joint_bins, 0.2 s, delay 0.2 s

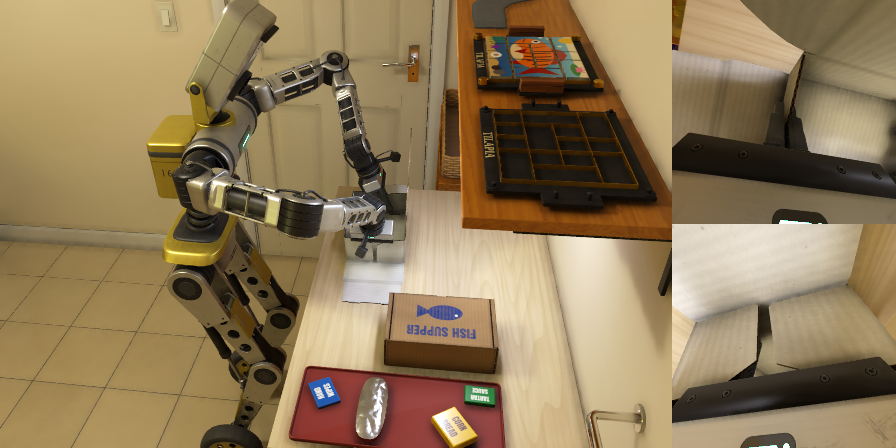R joints 95 30 -119 97 -72 41 -33, 440 -36 18, 1 44 -90, -100 2 0, 63. L joints 103 37 -125 113 -121 57 -91, 470 152 32, 43 0 -90, 0 -100 0, 2. Torso joints 414. Base. Camera 542 -1401 1060, -12 81 -57, 99 12 -4

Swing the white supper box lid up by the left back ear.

124 135 131 131 130 123 121 148 134 129 131 131 136 132 123 40 128 128 128 128
